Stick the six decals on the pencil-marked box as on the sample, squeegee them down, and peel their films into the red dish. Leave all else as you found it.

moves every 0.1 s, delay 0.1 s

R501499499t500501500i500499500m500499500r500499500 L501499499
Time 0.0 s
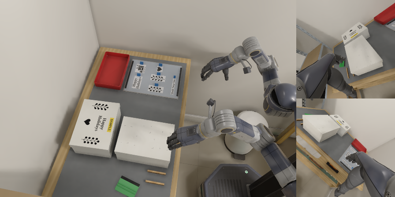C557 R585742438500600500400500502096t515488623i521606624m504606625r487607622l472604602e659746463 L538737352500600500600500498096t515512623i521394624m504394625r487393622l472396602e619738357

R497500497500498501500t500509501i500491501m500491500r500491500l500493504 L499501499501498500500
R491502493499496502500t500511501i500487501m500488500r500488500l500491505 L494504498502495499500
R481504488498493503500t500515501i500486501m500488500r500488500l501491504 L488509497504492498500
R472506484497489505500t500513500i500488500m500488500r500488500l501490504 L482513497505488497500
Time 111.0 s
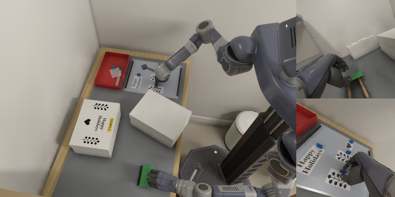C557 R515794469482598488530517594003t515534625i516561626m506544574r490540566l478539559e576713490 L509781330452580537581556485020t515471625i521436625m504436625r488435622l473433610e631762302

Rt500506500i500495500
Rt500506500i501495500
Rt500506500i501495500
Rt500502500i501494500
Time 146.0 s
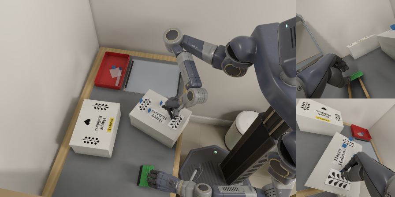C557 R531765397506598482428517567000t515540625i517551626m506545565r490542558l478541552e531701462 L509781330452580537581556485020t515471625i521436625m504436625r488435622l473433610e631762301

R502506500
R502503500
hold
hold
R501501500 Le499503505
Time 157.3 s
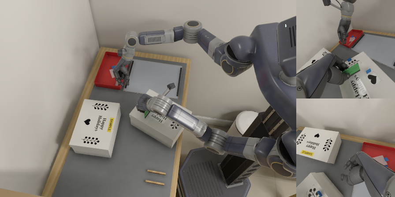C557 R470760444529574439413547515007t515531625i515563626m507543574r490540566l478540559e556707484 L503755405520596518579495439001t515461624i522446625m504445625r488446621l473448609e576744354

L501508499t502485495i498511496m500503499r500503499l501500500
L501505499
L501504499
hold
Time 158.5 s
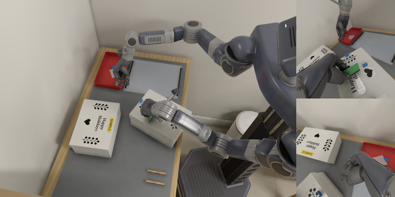C557 R470760444529574439413547515007t515531625i515563626m507543574r490540566l478540559e556707484 L509758401519596519580496440001t515461624i520446625m504445625r488447621l473447609e581750351

L514502491
L514502492
L514502492
L514502491
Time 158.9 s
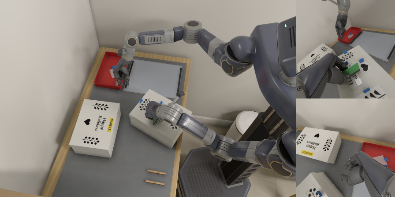C557 R470760444529574439413547515007t515531625i515563626m507543574r490540566l478540559e556707484 L514758398519596519580496440001t515461624i520446625m504445625r488447621l473447609e585752349

L514502491
L514502491
L514502491
L513502492
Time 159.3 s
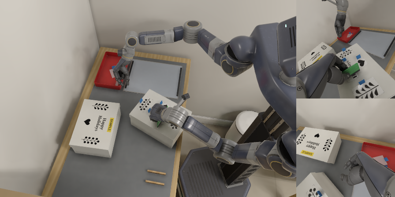C557 R470760444529574439413547515007t515531625i515563626m507543574r490540566l478540559e556707484 L520758394519596519580496440001t515461624i520446625m504445625r488447621l473447609e588755346

L512502493
L509502494
L506501496
L504494498
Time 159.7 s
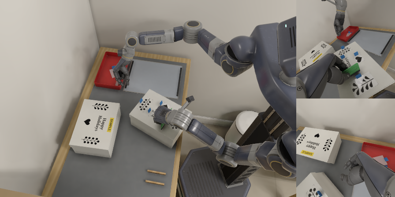C557 R470760444529574439413547515007t515531625i515563626m507543574r490540566l478540559e556707484 L523759392519596519580496440001t515461624i520446625m504445625r488447621l473447609e590756345

L502486499t501486494r501503499
L500477504
L499474511
L498483527e490485520
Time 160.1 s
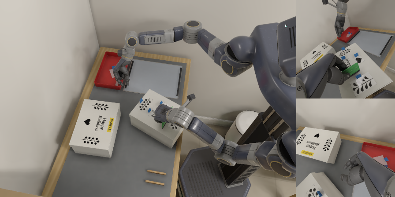C557 R470760444529574439413547515007t515531625i515563626m507543574r490540566l478540559e556707484 L523752393519596518580496440001t515461624i520446625m504446625r488448620l473447609e586753349

L497495541
L497501545
L497501541
L498500531
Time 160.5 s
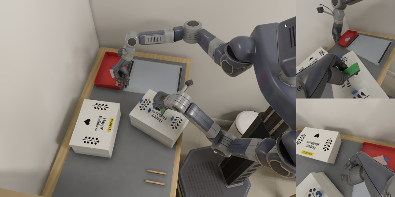C557 R470760444529574439413547515007t515531625i515563626m507543574r490540566l478540559e556707484 L521750410520596518579495440001t515461624i520446625m504446625r488448620l473447609e584747356

L499500520
L500500509
hold
hold
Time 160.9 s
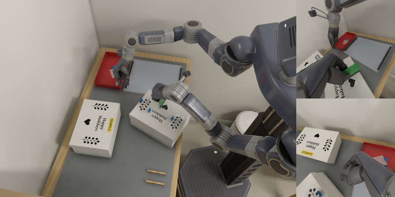C557 R470760444529574439413547515007t515531625i515563626m507543574r490540566l478540559e556707484 L521750418520596518580495440001t515461624i520446625m504446625r488448620l473447609e583746358

L501506500501501501500
L500512501502502502500
L500515501503503503500
L500514502503503503500
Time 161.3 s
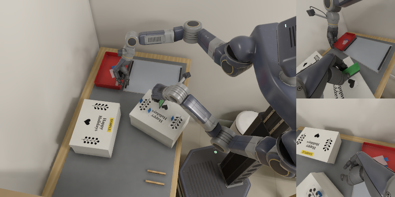C557 R470760444529574439413547515007t515531625i515563626m507543574r490540566l478540559e556707484 L520753419518596519578498438001t515461624i520446625m504446625r488448620l473447609e585748356

L501511501502502502500
L501508500
L501505499
L501505499
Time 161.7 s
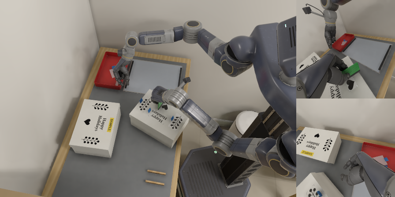C557 R470760444529574439413547515007t515531625i515563626m507543574r490540566l478540559e556707484 L520758420516596521577501436001t515461624i520446625m504446625r488448620l473447609e586750354

hold
L503502498
L506502496
L510502494
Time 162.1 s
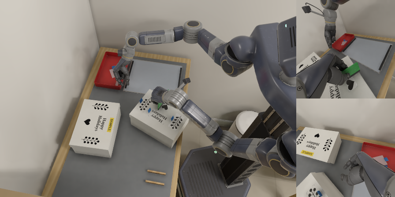C557 R470760444529574439413546515007t515531625i515563626m507543574r490540566l478540559e556707484 L520759419516596522577502436001t515461624i520446625m504446625r488448620l473447609e587751354

L512502492
L513502492t500486495i500512495r500501499
L513502492
L513502492
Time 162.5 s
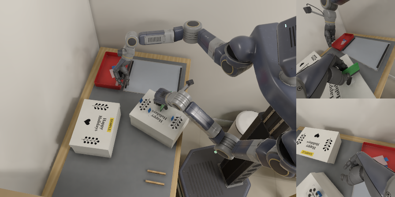C557 R470760444529574439413547515007t515531625i515563626m507543574r490540566l478540559e556707484 L524759417516596522577502436001t515461624i520446625m504446625r488448620l473447609e589753352

L512502492
L511502493i499510495
L509502495
L506501496
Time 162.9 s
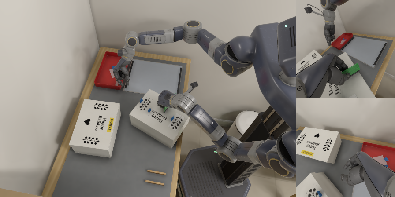C557 R470760444529574439413547515007t515531625i515563626m507543574r490540566l478540559e556707484 L528759414516596522577502436001t515462624i521447625m504446625r488447620l473447609e592755350

L504494498
L502485498
L502477493e494493510
L504475484e495494507
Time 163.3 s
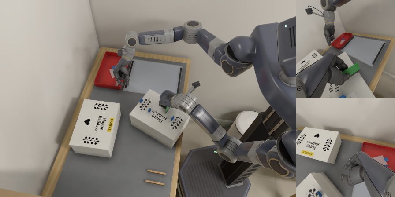C557 R470760444529574439413547515007t515531625i515563626m507543574r490540566l478540559e556707484 L529756413516596521577501436001t515462624i521446624m504446625r488447620l473447609e591754350

L508485471
L510496461
L509501465
L506501476
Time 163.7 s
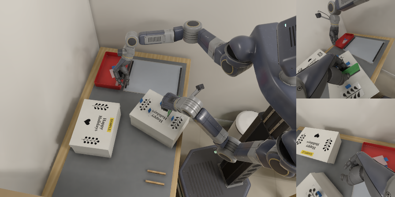C557 R470760444529574439413547515007t515531625i515563626m507543574r490540566l478540559e556707484 L532750400516596522577502436001t515462624i521446624m504446625r488447620l473447609e592756347

L504500489
L502500496
hold
hold
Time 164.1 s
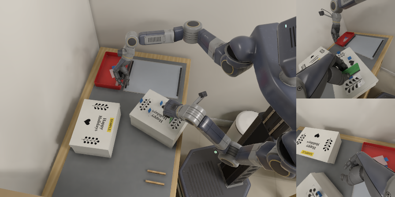C557 R470760444529574439413547515007t515531625i515563626m507543574r490540566l478540559e556707484 L533750395516596521577501436001t515462624i521446624m504446625r488447620l473447609e593757346

L501506499499500499500
L501514498498499499500
L500516497498499499500
L501515498499499499500
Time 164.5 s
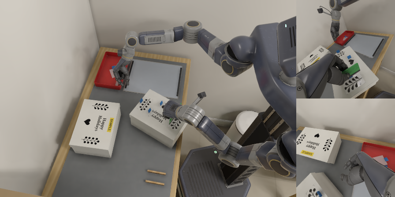C557 R470760444529574439413547515007t515531625i515563626m507543574r490540566l478540559e556707484 L533753395517596520577500436001t515462624i521446624m504446625r488447620l473447609e594758345

L501511499
L501508499
L501506499
L501505499
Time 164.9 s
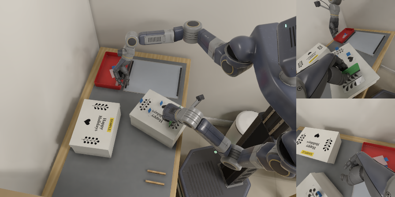C557 R470760444529574439413547515007t515531625i515563626m507543574r490540566l478540559e556707484 L533759395518597519578498437001t515462624i521446624m504446625r488447620l473447609e596759342

L502504499499500500500
L503504498
L506504496
L510504493
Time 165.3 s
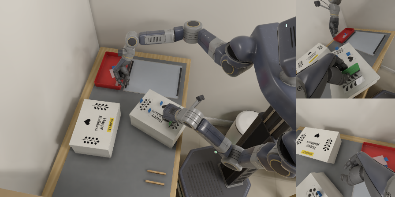C557 R470760444529574439413546515007t515531625i515563626m507543574r490540566l478540559e556707484 L533759395517597519578499437001t515462624i521446624m504446625r488447620l473447609e596759342

L512504492
L513504491
L514504491t500483494i500508497
L514503491
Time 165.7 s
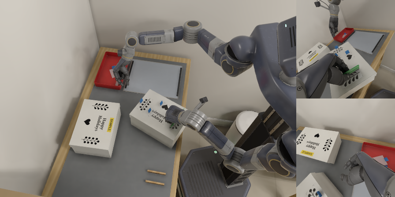C557 R470760444529574439413547515007t515531625i515563626m507543574r490540566l478540559e556707484 L536759392517597519578499437002t515463624i521447624m504446625r488447620l473447609e599761339

L513503492
L512503493
L510503494
L507502496
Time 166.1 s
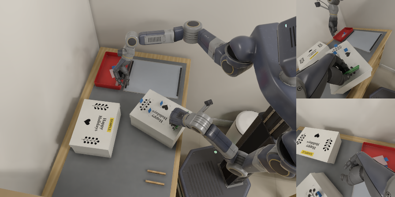C557 R470760444529574439413547515007t515531625i515563626m507543574r490540566l478540559e556707484 L541759389517597519578499437002t515463624i522447624m504446625r488447620l473447609e602762336

L504497497
L502492498
L501484500
L501479500
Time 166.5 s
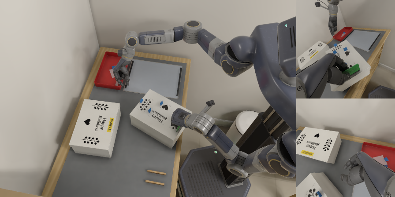C557 R470760444529574439413547515007t515531625i515563626m507543574r490540566l478540559e556707484 L542757388518597519578498437001t515462624i522446624m504445625r488447620l473447609e600762338

L501480500e489492516
L501485500t501485495
L501492500
L501497499
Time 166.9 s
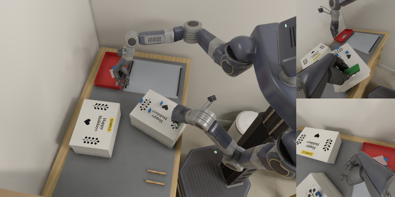C557 R470760444529574439413547515007t515531625i515563626m507543574r490540566l478540559e556707484 L542750389518597519578498437001t515462624i522446624m504445625r488447620l473447609e597760342

hold
hold
R505499496501502501500 L494497496501499501500
R510499493502506503500 L485495492502498502500
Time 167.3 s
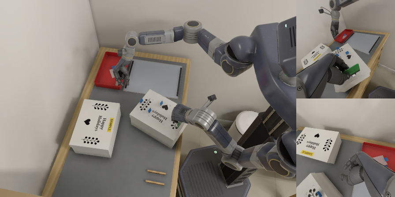C557 R471760443528575439413546516007t515531625i515563626m507543574r490540566l478540559e557707484 L541749388517597519578499438001t515462624i522446624m504445625r488447620l473447609e596759343

R516499488504510505500e521495512 L474493486503497505500
R520499483505513506500e523491513 L466493481503496507500
R523498480505515507500e524490512 L463497474504495509500
R524498479505515507500 L464502469505494511500
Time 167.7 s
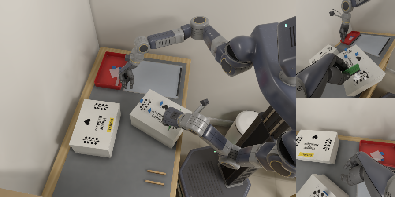C557 R476760438513580441413538532007t515531625i515563626m507543574r490540566l478540559e565705488 L528747382509597524581507441001t515462624i522446624m504445625r488447620l473447609e592758343

R525499477505515507500 L468510465505493512500
R525500477505516507500 L473517462505492512500
R524499479504516506500 L479522461505492512500
R521499481504514506500e499510498 L483526461505492513500
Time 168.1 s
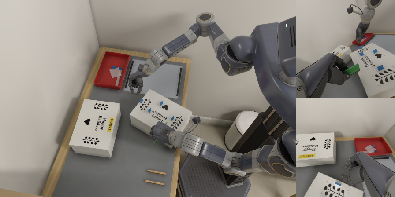C557 R486761429491584447420526554007t515531625i515563626m507543574r490540566l478540559e573703492 L514752367489594531584525452001t515462624i522446624m504445625r488447620l473447609e596761335

R515499486503510505500e496509497 L485528461504493513500
R510499491502507503500e495509496 L486529461504493513500
R505499495501504502500e496503498 L486530461505492513500
Re498501499 L487530462505492512500
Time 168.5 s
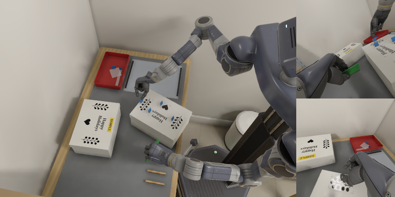C557 R491760424479585452427519566007t515531625i515563626m507543574r490540566l478540559e572707491 L506764350468588535582544463001t515462624i522446625m504445625r488447620l473447609e609765324

L488528463504493512500
L489525466503494511500
L492519474503495508500t501485495m500504498
L495512483502496506500
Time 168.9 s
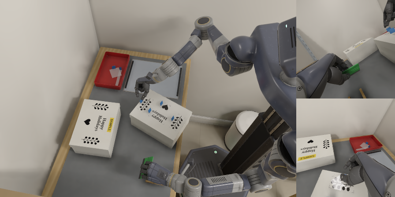C557 R491760424478585453428518566007t515531625i515563626m507543574r490540566l478540559e572707490 L499777334450579536576560475001t515462624i522446625m504445625r488447620l473447609e618766319

L498505492
L500501497
hold
hold
hold
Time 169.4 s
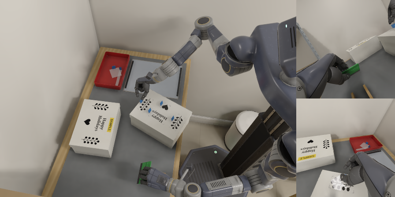C557 R491760424478585453428518566007t515531625i515563626m507543574r490540566l478540559e572707490 L498778332447577535575562477001t515462624i522446625m504446625r488447620l473447609e618766319

hold
L501498501
hold
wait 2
R503505499t500501500i500498500
